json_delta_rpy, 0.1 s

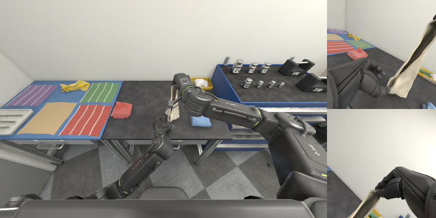R 552 -56 1124, 65 14 -74, 73 16 67, 0, tips 12 33 105, 19 41 105, 7 44 107, -9 36 47, -19 35 43. L 465 -14 947, 67 -52 -53, -61 -79 0, 27, tips 13 -20 104, 20 -59 105, 5 -59 105, -8 -34 55, -18 -33 50. Base. Head 0 50. Camera 130 -1 1448, 64 0 -77, 0 -100 0

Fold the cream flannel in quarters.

{"left": {"position": {"x": 3.5, "y": 0.6, "z": -0.7}, "grip": 0.32}}
